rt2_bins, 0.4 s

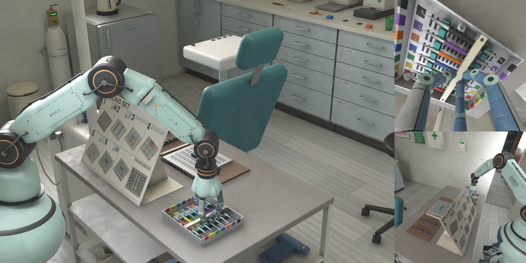R 415 -395 37, -3 0 -100, -2 -100 0, 15, tips 0 -17 146, 12 7 145, -13 8 146. Base. Camera -466 -1467 1015, 56 70 -44, 77 -63 -3

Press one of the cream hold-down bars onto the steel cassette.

0 128 128 127 128 128 128 234 128 126 129 129 129 128 128 129 128 128 128 128
